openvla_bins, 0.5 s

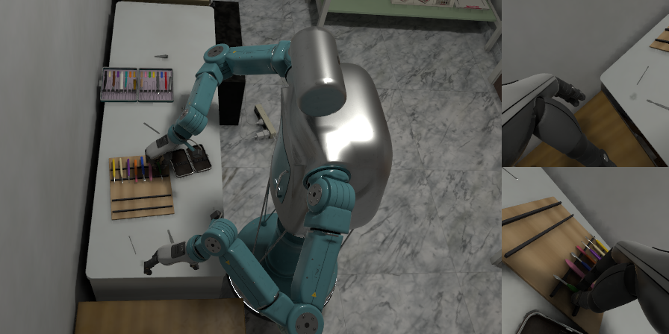R -294 -2 1666, -13 56 82, -96 12 -24, 0, tips 15 37 125, 16 55 127, 6 44 73. L -201 258 1340, -13 56 82, 99 0 15, 96, tips 15 12 123, 21 -106 124, 4 -106 125. Base. Camera 1598, 13 -56 -82

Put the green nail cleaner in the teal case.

130 112 116 128 129 129 0 128 128 128 128 128 128 128 128 127 128 128 128 128 128 128 255 128 128 128 128 128 128 128 128 128 128 128 128
